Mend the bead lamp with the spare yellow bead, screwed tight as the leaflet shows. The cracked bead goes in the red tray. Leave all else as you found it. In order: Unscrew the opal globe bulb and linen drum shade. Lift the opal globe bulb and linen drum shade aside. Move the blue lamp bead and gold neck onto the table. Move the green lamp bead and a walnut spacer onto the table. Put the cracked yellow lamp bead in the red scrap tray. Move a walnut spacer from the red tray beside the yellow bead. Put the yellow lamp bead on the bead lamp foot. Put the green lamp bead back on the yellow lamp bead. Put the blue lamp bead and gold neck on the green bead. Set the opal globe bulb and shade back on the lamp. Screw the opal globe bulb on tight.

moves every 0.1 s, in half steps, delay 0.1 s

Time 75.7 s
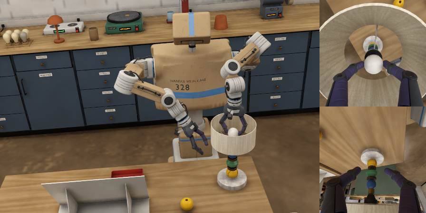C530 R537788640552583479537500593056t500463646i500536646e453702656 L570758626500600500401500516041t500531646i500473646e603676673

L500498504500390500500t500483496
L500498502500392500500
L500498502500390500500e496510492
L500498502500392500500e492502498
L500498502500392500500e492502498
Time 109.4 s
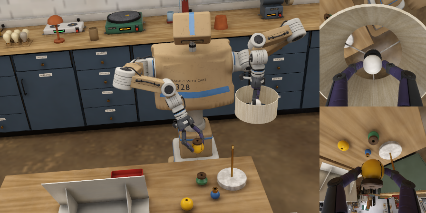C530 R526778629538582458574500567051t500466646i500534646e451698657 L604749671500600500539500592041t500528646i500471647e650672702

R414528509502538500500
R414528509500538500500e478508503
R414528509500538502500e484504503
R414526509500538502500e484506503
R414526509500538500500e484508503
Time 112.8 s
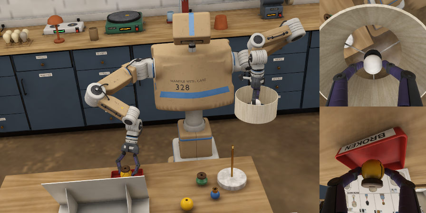C530 R442819635479583448593500463051t500466646i500534646e412728674 L604749671500600500539500592041t500529646i500472647e650672702

R500518504t500511498i500484497
R500506502t500504499i500495499
R502500504t500499500i500501500
Rt500497500i500503500
Rt500495500i500505500
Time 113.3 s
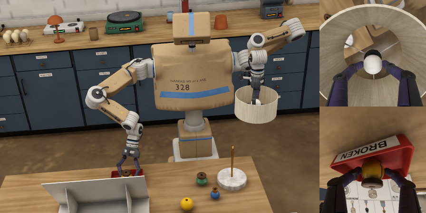C530 R443823636479583448593500463054t500464646i500535646e412730674 L604749671500600500539500592041t500529646i500472647e650672702

Rt500493500i500507500
Ri500505500
Rt500497500
hold
hold
R500492502t500505500i500495500
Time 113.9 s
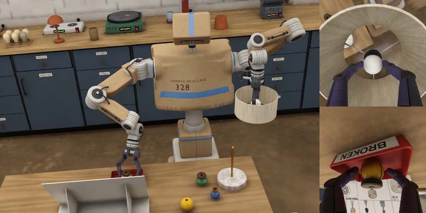C530 R443823636479583448593500463067t500458646i500541646e412730674 L604749671500600500539500592041t500529646i500472647e650672702

R498484500
R498480500t500505500i500495500
R500478502t500505500i500495500
R500476502t500505500i500495500
R500476502t500505500i500495500
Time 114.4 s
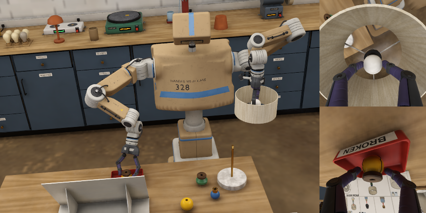C530 R442818636480583448593500463053t500465646i500535646e411727675 L604749671500600500539500592041t500529646i500472647e650672702

R500480500t500505500i500495500
R500484500t500505500i500495500
R500490502t500505500i500495500
Rt500505500i500495500
Rt500502499i500496499
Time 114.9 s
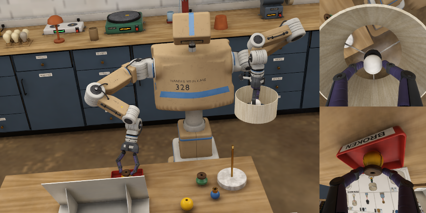C530 R442815635479583448593500463042t500471646i500530647e411726675 L604749671500600500539500592041t500529646i500472647e650672702

Rt500505499i500491498
R500494502t500508497i500486496
R500484502t500509498
R504470500t500510498i500487497
R521462489500498500500
R543460474500494500500i500487497
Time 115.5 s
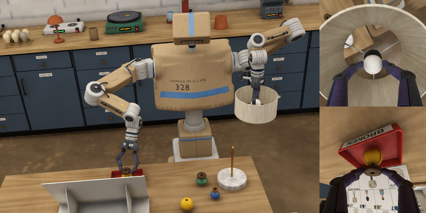C530 R444810634480583447593499464040t500472646i500529646e413723673 L604749671500600500539500592041t500529646i500472647e650672702

R564468458500486500500
R579476448500476502500e550484463
R587482443500470502500e542490468
R587486443500466500500e533494478 Le498500496
R583492445500464498500e527502484
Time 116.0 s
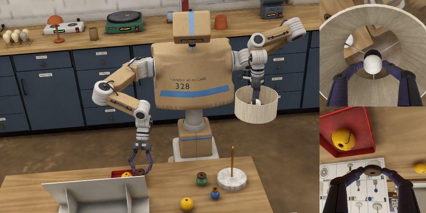C530 R463804621490583445598501482040t500472646i500529646e423719665 L604749671500600500539500592041t500529646i500472647e650671702

R583494445498462498500e525504485
R585494443498462498500
R583498443500462498500
R585500441500462498500
R583504443498464498500
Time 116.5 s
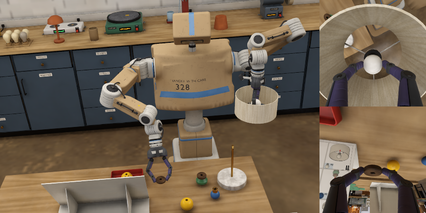C530 R487804605510583445598500518040t500472646i500529646e433720659 L604749671500600500539500592041t500529646i500472647e650672702

R583508443498464498500
R583512443498466500500e571514480
R579518446498474500500
R570524452498482498500
R546530469498490498500
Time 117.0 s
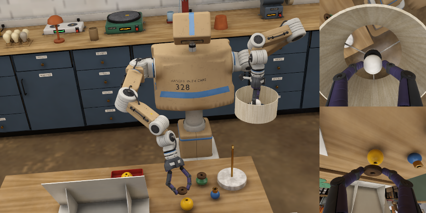C530 R512810588526583451589500546040t500472646i500529646e455726653 L604749671500600500539500592041t500529646i500472647e650672702

R519528487
R500516498
R496504502
hold
hold
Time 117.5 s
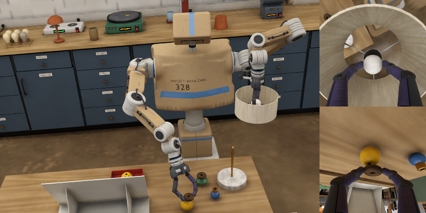C530 R515814586527583450588500547040t500472646i500529646e459729653 L604749671500600500539500592041t500529646i500472647e650672702

hold
hold
hold
R494498502
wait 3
R494498504
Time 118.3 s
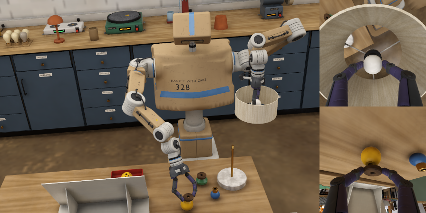C530 R514814586527583450588500547040t500472646i500529646e458730654 L604749671500600500539500592041t500529646i500472647e650672702

R490502505
R488504505
R486506505
R490506503
R496504502t500507498i500490498
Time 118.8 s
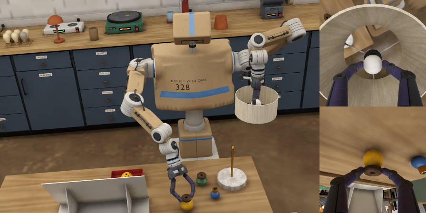C530 R512816586527583450588500547040t500472646i500529646e456731654 L604749671500600500539500592041t500529646i500472647e650672702

R498502504t500502499i500496499
R498500502t500499500i500501500
Rt500497500i500503500
Rt500495500i500505500
Rt500484500i500516500
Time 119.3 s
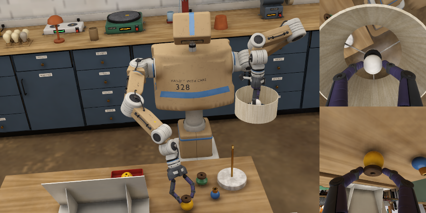C530 R512817586527583450588500547046t500469646i500531646e457731654 L604749671500600500539500592041t500529646i500472647e650672702

Rt500487500i500513500
Ri500509500
Rt500498500
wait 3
R500508504
R500518504t500505500i500495500
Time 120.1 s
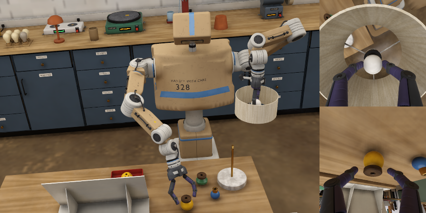C530 R512817586527583450588500547071t500456646i500543647e457731654 L604749671500600500539500592041t500529646i500472647e650672702

R500522504
R500520502t500505500i500495500
R500518502t500505500i500495500
R500514504t500505500i500495500
Rt500505500i500495500
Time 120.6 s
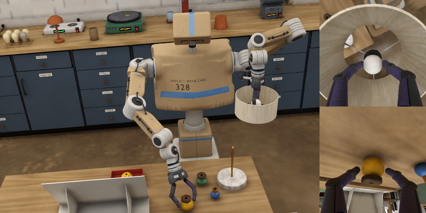C530 R512823586527583450588500547058t500462646i500538647e459736655 L604749671500600500539500592041t500529646i500472647e650672702

Rt500505500i500495500
Rt500500499i500495500
Rt500503499
R498498502t500508498i500488498
Rt500514497i500482495
R498490502t500515497i500480495
R498476502t500515497i500480495
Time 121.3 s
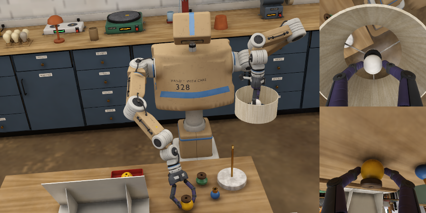C530 R512824586527583450588500547051t500466646i500533646e459736655 L604749671500600500539500592041t500529646i500472647e650672702

R508458508500498500500
R523444521500496500500i500480495
R540434532500490500500e506454492
R552432543500484500500
R559430547500478500500
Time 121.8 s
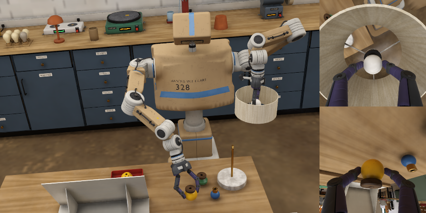C530 R521809592530582452585500553050t500466646i500533646e458726653 L604749671500600500539500592041t500529646i500472647e650672702

R561428547502472500500
R561428547502470500500
R561426547500470500500
R561424547500470498500
R557426545502470498500e524456503
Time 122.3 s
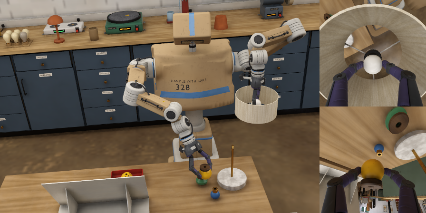C530 R538790605542582462567500574050t500466646i500533646e461714653 L604749671500600500539500592041t500529646i500472647e650672702

R557426545502470500500e528452506
R557424545500470500500e532454508
R559428547500472500500e535460510
R561430547500474500500e539462512
R563440549500476500500e545468514
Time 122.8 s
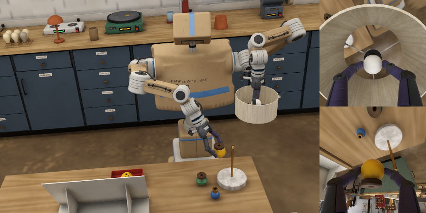C530 R555771617550583475545500589050t500466646i500533646e470701655 L604749671500600500539500592041t500529646i500472647e650672702

R565456549500484498500
R554478543500490498500
R538498532
R517506519
R502502508
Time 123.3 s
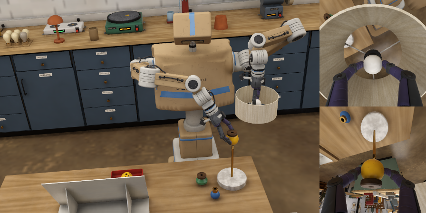C530 R568767626552583479537500593050t500466646i500533646e479699658 L604749671500600500539500592041t500529646i500472647e649672702

R498498504
hold
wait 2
R498498502
R498500502
R498504502
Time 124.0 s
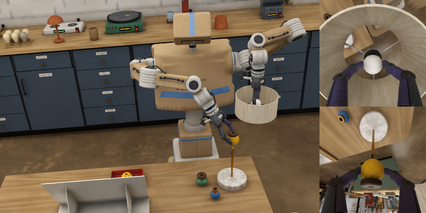C530 R568768627553582479537500593050t500466646i500533646e479699658 L604749671500600500539500592041t500529646i500472647e650672702

R498506502
R498508504
R496508504
R496506502
R496504502
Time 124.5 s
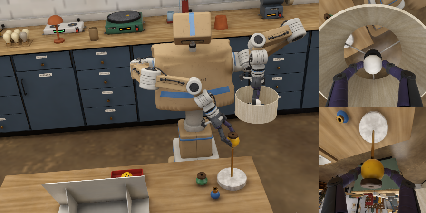C530 R569770627553582479537500593050t500466646i500533646e480701657 L604749671500600500539500592041t500529646i500472647e650672702

R498500504500500500500
hold
hold
R498508502
R498522502
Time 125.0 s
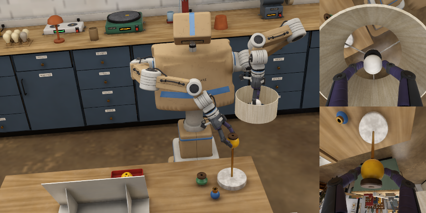C530 R569771627552583479537500593050t500466646i500533646e480702657 L604749671500600500539500592041t500529646i500472647e650672702

R496530502
R496534502
R496536504
R498538504
R498550504
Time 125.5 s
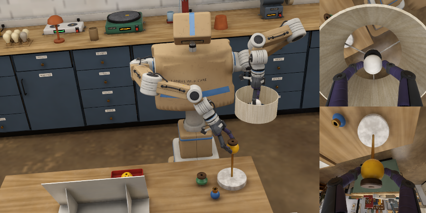C530 R569782627553583479537500593050t500466646i500533646e480709656 L604749671500600500539500592041t500529646i500472647e650672702

R498564502
R496568502e510544497
R496570504e510542501
R496572504
R496570502
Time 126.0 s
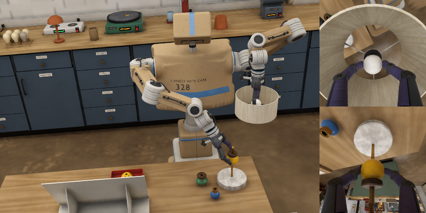C530 R569799627552583480537500593050t500466646i500533646e482719655 L604749671500600500539500592041t500529646i500472647e650671702

R496562502 Lt500482494i500525492
R498550504
R498536504
R496520502t500511498i500484496
R496506502t500504499i500495499
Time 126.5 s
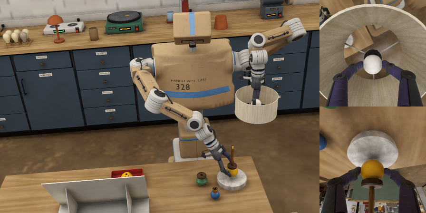C530 R569816627552583480537500593050t500466646i500533646e485731657 L604749671500600500539500592041t500529646i500472647e650671702

R498500502t500499500i500501500
Rt500497500i500503500
Rt500495500i500505500
Rt500491500i500509500
Rt500493500
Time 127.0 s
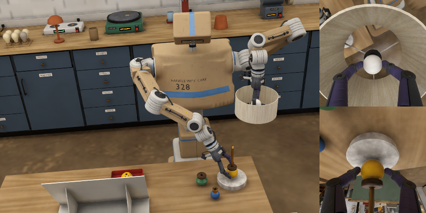C530 R569816627553583479537500593061t500460646i500538646e485732657 L604749671500600500539500592041t500529646i500472647e650671702

Rt500497500i500505500
Ri500501500
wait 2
R486492507
R473486512
R459482516
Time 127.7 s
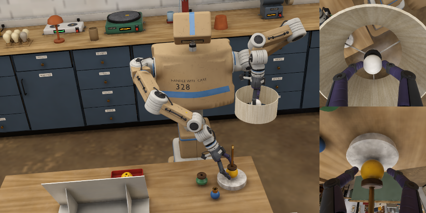C530 R567816628552583479537500593069t500457646i500543646e482730656 L604749671500600500539500592041t500529646i500472647e650671702

R449478521
R443468515
R436458509e441460489
R424454504
R410458499
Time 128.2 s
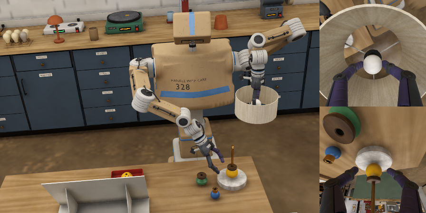C530 R554809631553582479537500593069t500457646i500543646e468724653 L604749671500600500539500592041t500529646i500472647e650671702

R400476495
R397496494
R409524493
R426542494e447520513
R462538496
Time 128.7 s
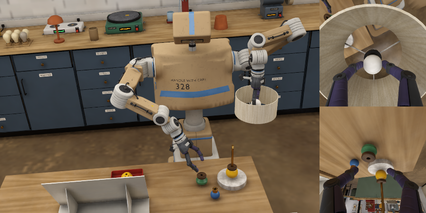C530 R527807629553582479537500593069t500457646i500543646e442721656 L604749671500600500539500592041t500529646i500472647e650671702

R490526497
R500512498
hold
hold
hold
